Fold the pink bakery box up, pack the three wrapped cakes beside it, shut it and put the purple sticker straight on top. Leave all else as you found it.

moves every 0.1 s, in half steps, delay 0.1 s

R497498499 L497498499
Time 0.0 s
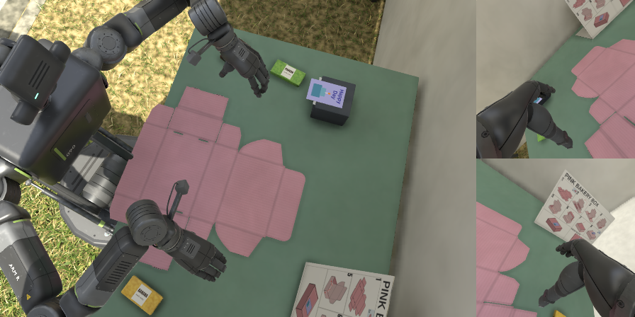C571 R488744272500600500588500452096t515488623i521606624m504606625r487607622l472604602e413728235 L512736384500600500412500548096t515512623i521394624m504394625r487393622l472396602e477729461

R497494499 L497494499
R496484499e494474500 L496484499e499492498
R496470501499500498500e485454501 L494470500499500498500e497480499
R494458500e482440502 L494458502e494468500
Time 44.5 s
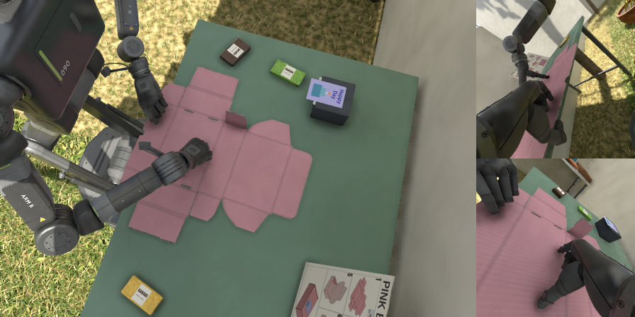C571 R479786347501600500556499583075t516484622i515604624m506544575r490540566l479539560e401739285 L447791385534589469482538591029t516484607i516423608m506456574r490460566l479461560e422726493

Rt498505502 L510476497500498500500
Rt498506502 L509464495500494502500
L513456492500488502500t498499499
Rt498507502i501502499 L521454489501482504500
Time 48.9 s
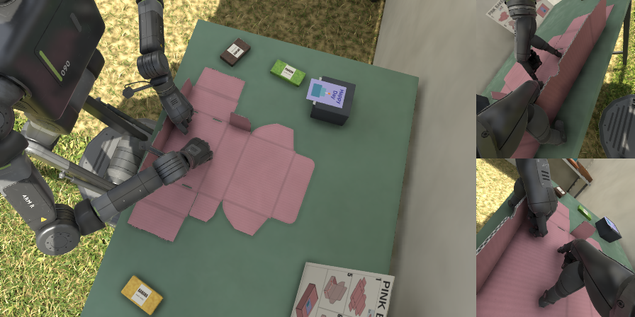C571 R479786347501600500556500583072t515488623i515605624m506544575r490540566l479539560e402739285 L463790377501600499441501581029t516484607i516424606m506456574r490460566l479461560e442737476

Lt499500500i499498502
R497518494i500501499 L504506501i499497503
R506518487500498502500 L516500498502504502500
R517518479500496502500 L531496492502508502500i499496503
R530518471500496500500i500501499 L542500480i499496503
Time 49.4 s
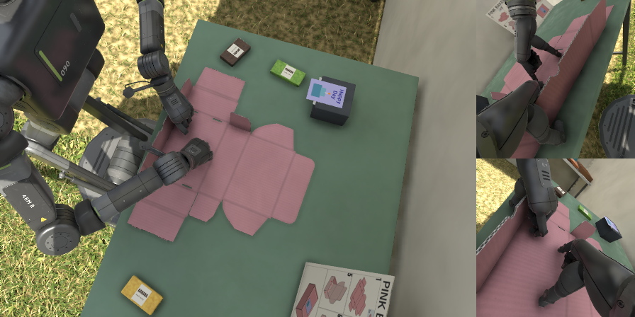C571 R479786347500600500556500583072t516488623i516607623m506544575r490540566l479539560e403739285 L464790377500600499442501582028t516484607i516424607m506456574r490460566l479461560e443736476

R535518465502494500500 L544506470502498502500i499497502
R539518460502494500500t495510502 L539508464502494502500
R541518458500494500500t493510502i499501499 L537510464502494502500i499496502
R541518458500492500500t491509502i499502499 L537510464502494502500i499495502
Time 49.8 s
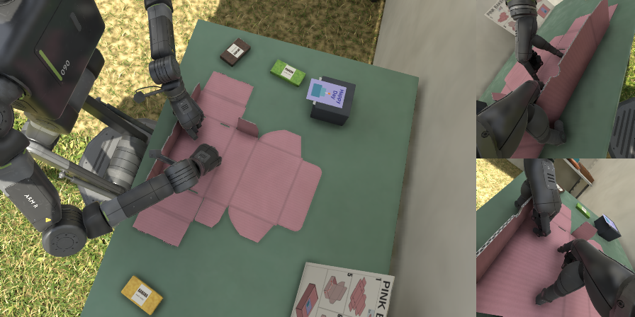C571 R486786341500600500553500585072t521489624i516607623m506544575r490540566l479539560e408737283 L472790372500600499442501582028t516484607i516424607m506456574r490460566l479461560e448738470

R543518460502492498500t490509502 L535510465504494501500
R541518460502492498500t489508502i499501499 L534510467504494501500t501500500i499494503
R537518462502492498500t488508501i499501499 L530510470502494502500i499494503
R531518465t488507501 L527510474i499494503
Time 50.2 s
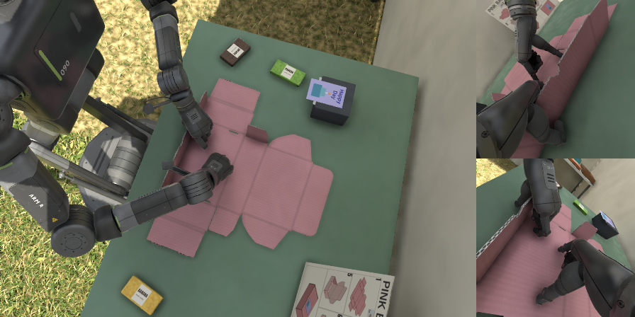C571 R495786334500600499549501587071t520490624i516608623m506544575r490540566l479539560e415734283 L479790365501600499439501579029t516484607i516424607m506456574r490460566l479461560e451740462

R526518470502494500500t487507501i499501499 L522510481504496501500t500499500i499494503
R517518479i499501499 L513510490i499494503
R508514487t487506500 L506510497
R501494490
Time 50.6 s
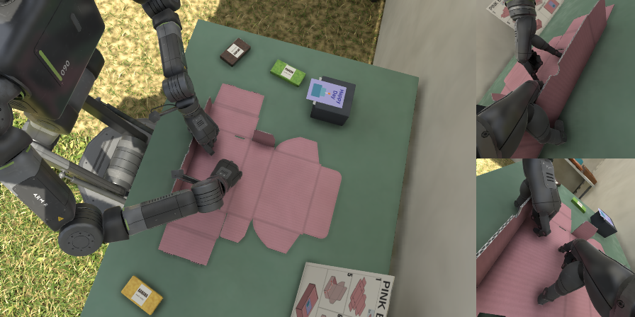C571 R500786330499600500547501588071t517490624i515608623m506544575r490540566l479539560e419732284 L483790360501600499437501578029t516483607i516422607m506456574r490460566l479461560e453741457

R501474492t489505500 Li499496504
R502474498t495501499 Lt500501500
R502486500t506494500i501501500 Li499497504
Rt509493499
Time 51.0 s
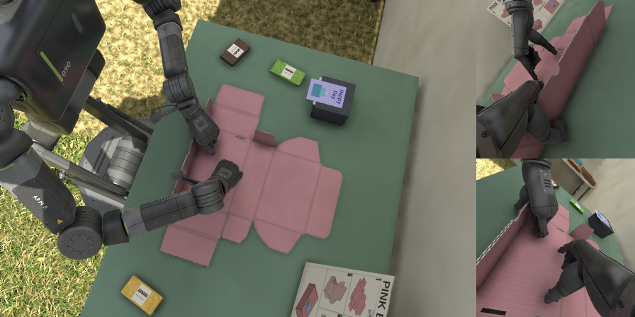C571 R500783329500600500546500589064t505495624i514605624m506544575r490540566l479539560e419731282 L484790360501600499437501578029t516483607i516422607m506456574r490460566l479461560e453741457

Lt499500500
Rt504497500
hold
R500494502500502500500t501508502i500497501
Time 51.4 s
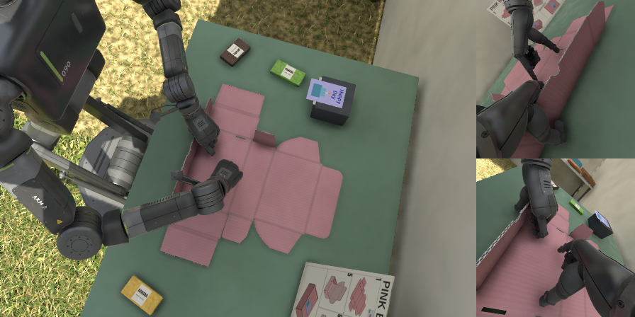C571 R500782329500600500546500589072t514488623i515606624m506544575r490540566l479539560e419731282 L484790360501600499437502578030t516484607i516422608m506456574r490460566l479461560e453741457

R500472502500508500500t500512502i499492502 Li499497503
R500450500500514500500t500514501i500489501
R497442496500518500500i500487500
R493444495500518500500i500489494
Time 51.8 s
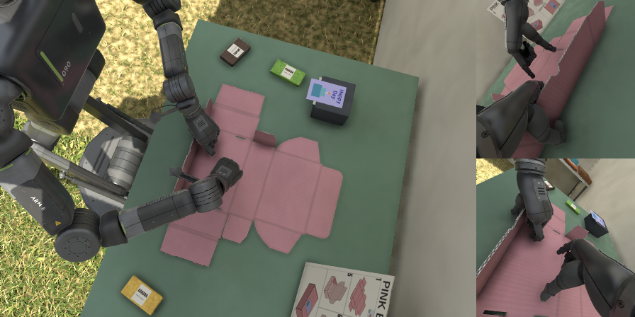C571 R500777329500600500551500586058t515498625i515598626m506544575r490540566l479539560e418730280 L484790360501600499437502578030t516484607i516422608m506456574r490460566l479461560e453741457

R484454488500520500500i500488486
R473466484500520500500t500500497i501489483
R462478475500520500500t500504493i500497492 Li499498503
R453486470500520500500t501510486i501497495 Lt500500499
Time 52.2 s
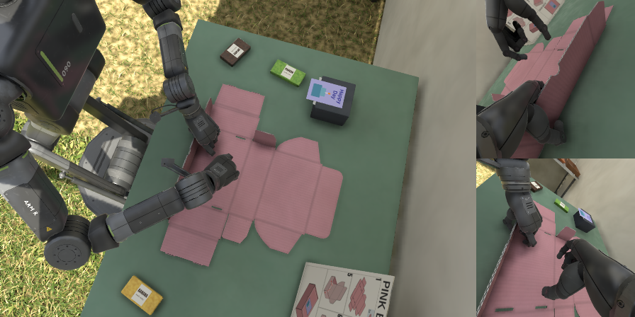C571 R496767327501600500563499578043t515504624i516580612m506544575r490540566l479539560e413729276 L484790360501600499437502578030t516484607i516422608m506456574r490460566l479461560e453741457

R449490467500520500500t501511484 Li499498502
R449490467500520502500t501508495i501496497m500500499
R451490465498520502500t500507503i501491497m500500497r500500498l500501498 Lt500501500
R451490467498520500500t500500497i500501500m500500499r499500500l500501500
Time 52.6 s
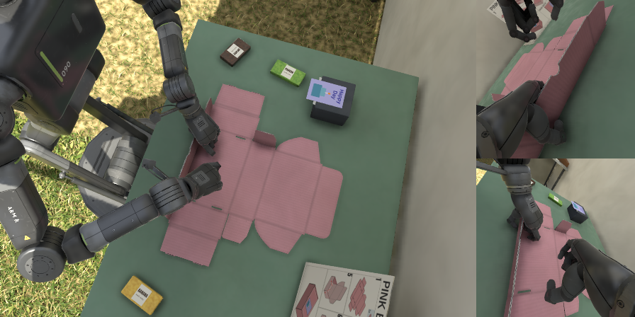C571 R486764320501600500574499567030t516516610i516577607m506544574r490540566l479539560e400727269 L484790360501600499437502578029t516483607i516422608m506456574r490460566l479461560e453741457

R451494469500520500500t499501497i500499500r500500499l500500499 Lt501501500
R449498471500520500500t500497495i499505502m500500502r500500501l500500501 Li500499503
R453510478500518502500t499499497
R453522482500516502500t500499498
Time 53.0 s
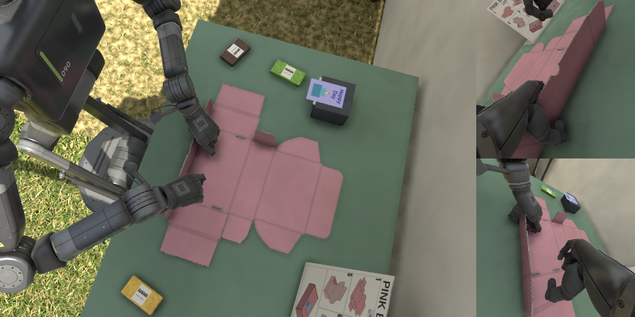C571 R475763313501600500583499555027t516518609i517575607m506544573r490540565l479539559e386723264 L484790360501600499437501578030t517484607i516422607m506456574r490460566l479461560e453741457

R454532486500514500500i500501500
R456534490500512500500
R473522496 Lt499500499i499499502
Lt499500500
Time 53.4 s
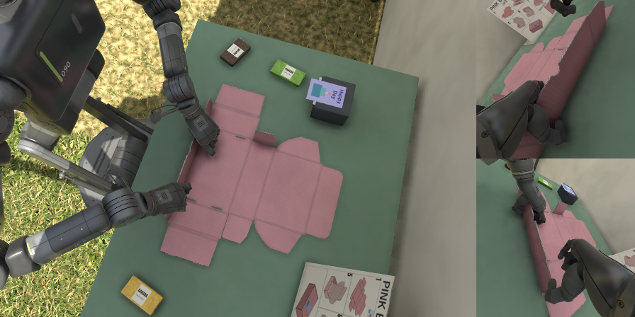C571 R464769309501600500589499546029t516517607i516577608m506544574r490540566l479539560e374720262 L484790360501600499437502578030t517484607i516422608m506456574r490460566l479461560e453741457

Li500500502
hold
hold
hold
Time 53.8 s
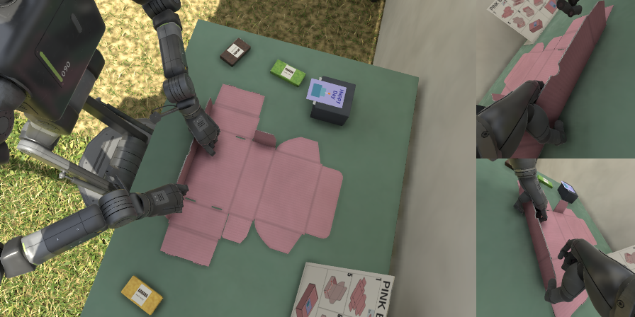C571 R463770309500600500589500545029t516517607i516577608m506544574r490540566l479539560e373719262 L484790360501600499437502578030t516484607i516422608m506456574r490460566l479461560e453741457

R504518501
R504534501498500502500 Li500500502
R504540501
R506534499 Li500501502
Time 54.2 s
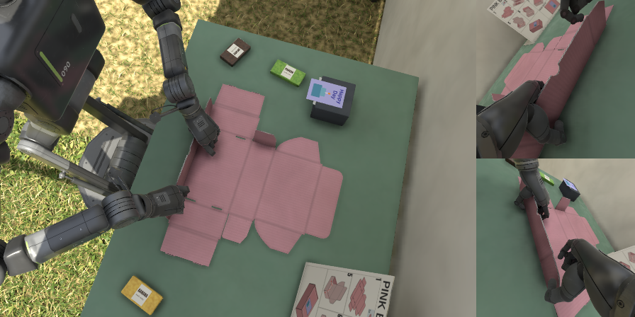C571 R463775309500600500589501546029t516517607i516577608m506544574r490540566l479539560e373721263 L484790360501600499437502578030t516484607i516422608m506456574r490460566l479461560e453741457

R525518490500492500500
R544502486500482500500
R553496492500474500500
R551496503500468500500
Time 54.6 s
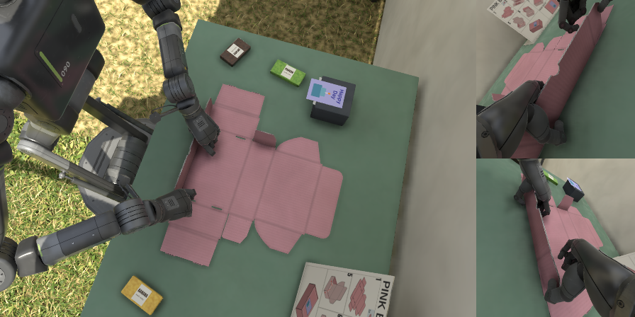C571 R469778307500600500585501553029t516517607i516577608m506544574r490540566l479539560e378723264 L484790359501600499437502578030t516484607i516422608m506456574r490460566l479461560e453741457

R550496513500466500500
R545496522500466500500
R541496533500466500500
R534496542500464500500
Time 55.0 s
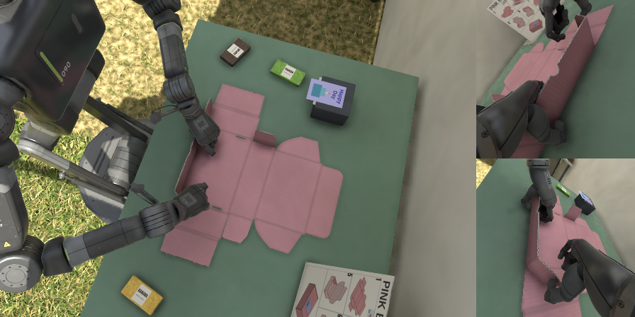C571 R479778310499600499569501572029t517516607i516577608m506544574r490540566l479539560e391724265 L484790359501600499437501578029t516484607i516423607m506456574r490460566l479461560e453741456

R527498547500464500500t499500499
R519498550500466500500
R508498555500466500500
R498500557500468500500
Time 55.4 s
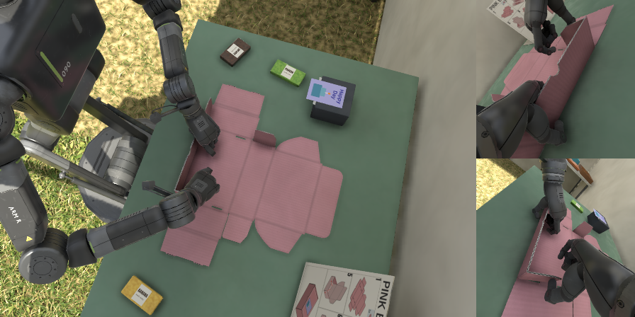C571 R484777320500600499548501588029t516516607i516577608m506544574r490540566l479539560e403726269 L484790359501600499437501578029t516484607i516423607m506456574r490460566l479461560e453741456

R491500552500474500500
R485500549502480500500
R482500541
R479500535
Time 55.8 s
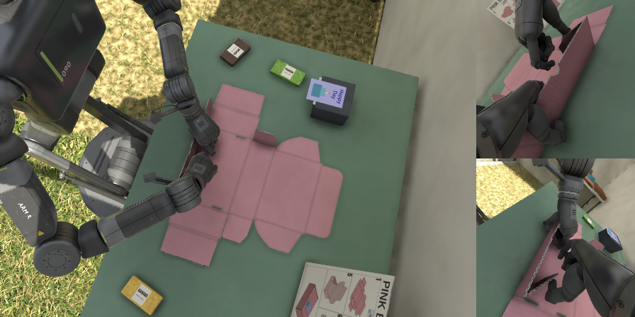C571 R482778331500600500531500595029t516517607i516577608m506544574r490540566l479539560e408728273 L484790359501600499437501578029t516484607i516423607m506456574r490460566l479461560e453741457

R480500527
R482502519 Li499499502
R502500498
R519498477
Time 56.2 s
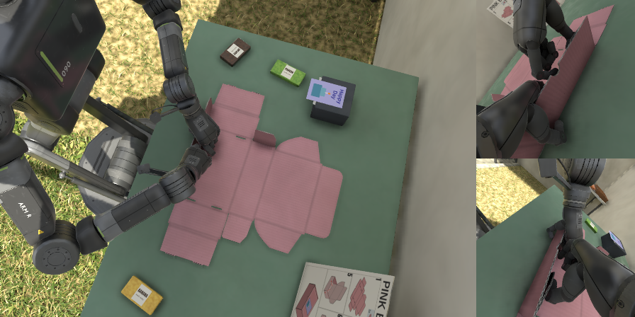C571 R478778336500600500531500595029t515517607i516577608m506544574r490540566l479539560e407730274 L484790360501600499437501578029t516484607i516423607m506456574r490460566l479461560e453741457

R529498462500502502500
R526498454500506502500
R519498451498516500500t501499500
R513496452498526498500
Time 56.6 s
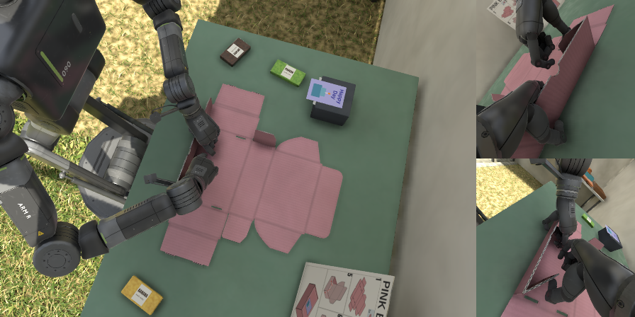C571 R483778328499600500534500594029t515517607i516577608m506544574r490540566l479539560e408728272 L484790360501600499437501578029t516484607i516423607m506456574r490460566l479461560e453741457

R506494459500526500500 Lt500499500
R501490467500520500500
R497492478500514500500
R498492484500512500500
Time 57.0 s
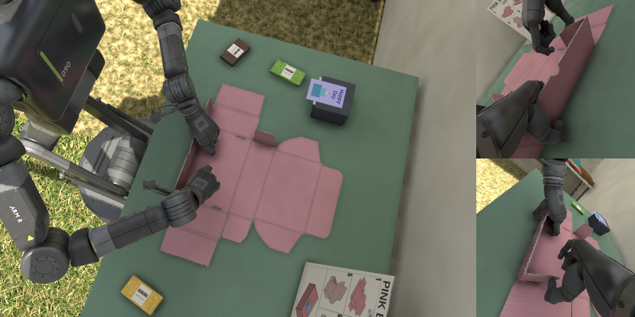C571 R484776319500600500550501587030t516516607i516577608m506544574r490540566l479539560e404726269 L484790360501600499437501578028t516483607i516423607m506456574r490460566l479461560e453741457

R498492488500510500500
R497492490500506500500 Lt501501500
R497484494500504500500 Li500499503
R497474494500504500500
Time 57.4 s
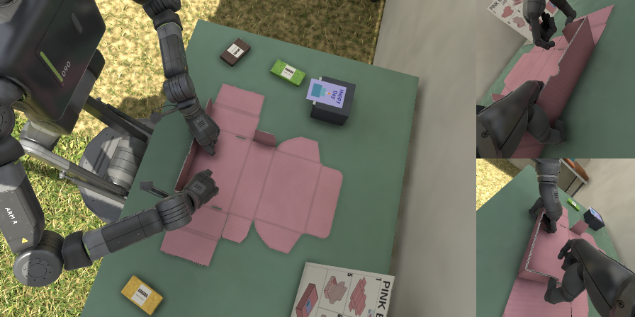C571 R483775317500600500555500584030t516516607i516577608m506544574r490540566l479539560e401725267 L484790360501600499437501578029t516483607i516423607m506456574r490460566l479461560e453741457

R497462496500504500500
R498456498 Lt499500500
R500470500 Li499498502
hold
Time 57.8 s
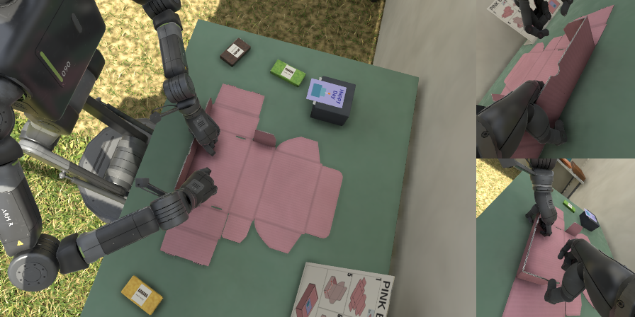C571 R483767316500600500557500582030t516516607i516577608m506544574r490540566l479539560e400723265 L484790360501600499437502578029t516484607i516423608m506456574r490460566l479461560e453741457

hold
hold
R492494515498516500500
R482490531498532500500
R475492540500536500500
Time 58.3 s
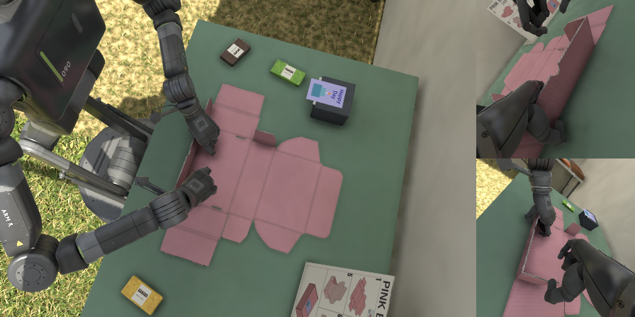C571 R482766317500600500560501580030t516516607i516577608m506544574r490540566l479539560e400723265 L484790360501600499437501578029t516484607i516423607m506456574r490460566l479461560e453741457

R477494540500536500500
R479498539500536500500e475532526
R479502537500536500500
R477506538500538500500 Li499498503
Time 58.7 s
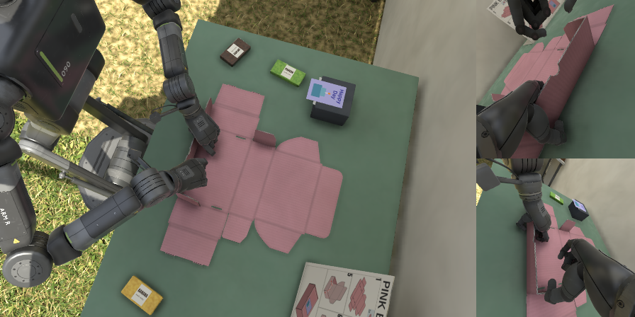C571 R477765325500600499579501561030t516516607i516577608m506544574r490540566l479539560e394727268 L484790360501600499437501578029t516484607i516422607m506456574r490460566l479461560e453741457

R479512535500534500500
R487536522500522500500
R499560506
R508566499
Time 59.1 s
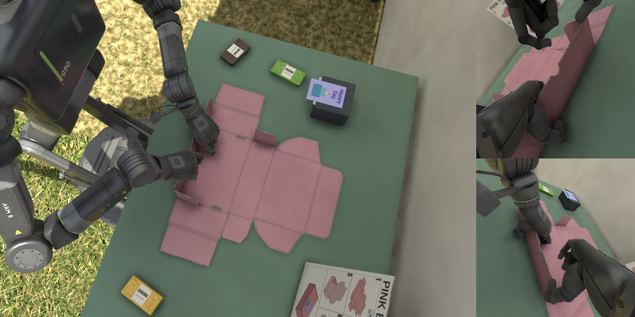C571 R472769332500600500591500541030t516516607i516577608m506544574r490540566l479539560e389735276 L484790360501600499437501578029t516484607i516422607m506456574r490460566l479461560e453741457

R512562496 Li500499503
R512556496
R508548497
R506540497
